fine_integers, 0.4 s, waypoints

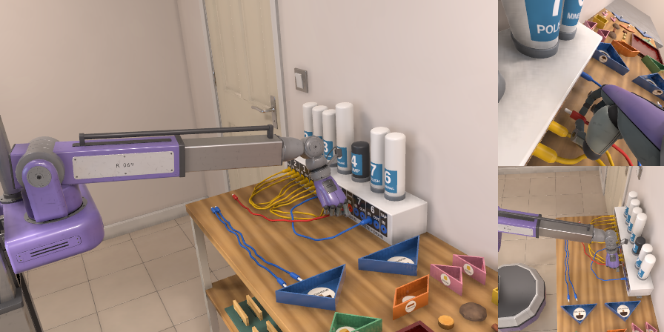R 823 -189 31, 19 26 -95, -5 -96 -27, 0, tips 19 37 104, 21 59 104, 7 32 69, -8 28 62, -17 31 55. Base. Camera 52 -1288 767, 38 84 -38, 89 -45 -11
82281,-18877,3101,-28564,1173,-2705,0,1890,3704,10425,2099,5858,10440,707,3185,6929,-767,2840,6250,-1716,3089,5516,0,0,0

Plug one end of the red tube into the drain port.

83354,-18967,3101,-28494,977,-2946,0,1968,5024,9362,2115,4752,9817,704,3192,6954,-820,2821,6170,-1611,3106,5691,-6,-47,0
